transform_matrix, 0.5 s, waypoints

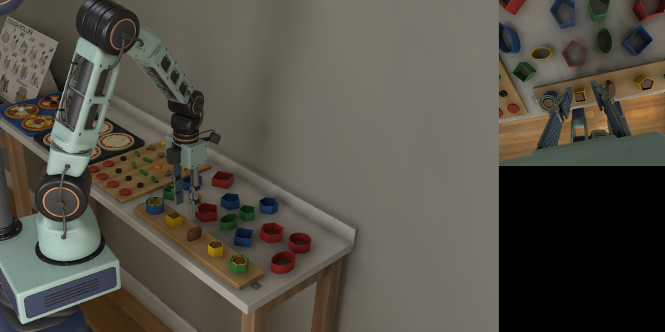R 367 81 81, 0 1 -100, 20 -98 -1, 45. Base. Camera -331 -1152 968, 52 71 -48, 82 -57 5
matrix: 0.980 0.198 0.002 0.367 0.198 -0.980 0.008 0.081 0.004 -0.008 -1.000 0.081; gripper: 0.045
base: 0.000 0.000 0.000

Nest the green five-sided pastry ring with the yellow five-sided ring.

matrix: 0.930 0.367 0.001 0.535 0.367 -0.930 0.010 0.034 0.004 -0.009 -1.000 0.067; gripper: 0.055
